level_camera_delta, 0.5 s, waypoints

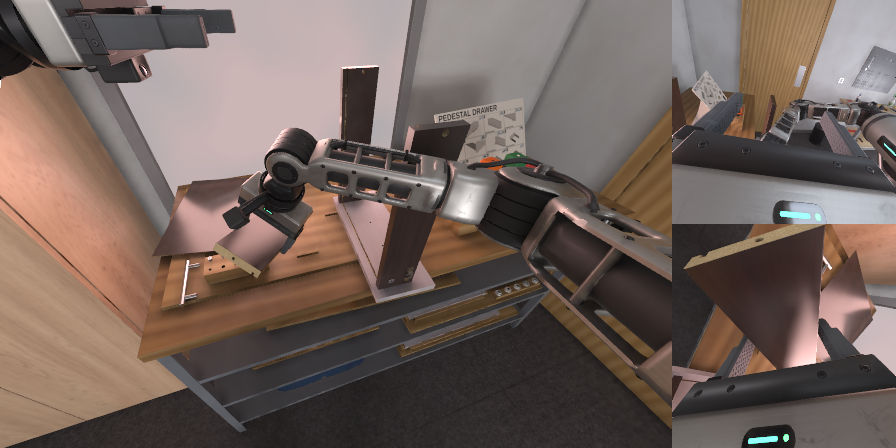R -139 348 367, -39 89 23, -82 -45 34, 87. L -123 21 315, 100 0 10, 10 0 -100, 110. Base. Camera 541, 0 66 75, 100 0 0

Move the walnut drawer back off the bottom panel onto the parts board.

R546580554530460457490 L500500500 B500500500
